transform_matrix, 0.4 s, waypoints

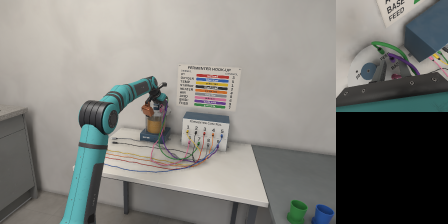R 992 4 257, 64 -22 -74, -35 -94 -2, 32. Camera -336 -468 652, 91 30 -30, 33 -94 4
matrix: 0.689 -0.349 0.636 0.992 -0.267 -0.937 -0.224 0.004 0.674 -0.016 -0.739 0.257; gripper: 0.032

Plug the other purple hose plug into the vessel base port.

matrix: 0.663 -0.441 0.605 0.932 -0.464 -0.876 -0.131 0.031 0.588 -0.194 -0.785 0.327
